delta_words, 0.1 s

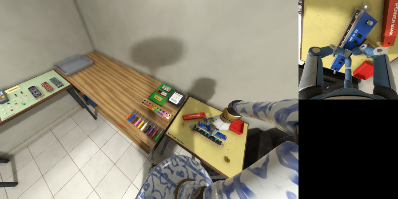R 410 628 260, 1 100 0, 61 -1 79, 20, tips 0 -18 132, 15 9 132, -16 9 132. Base. Camera 1505, 0 77 63, 100 0 0

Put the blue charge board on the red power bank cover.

R up 19 close 15t500517487i478487479m523487479 B500500500
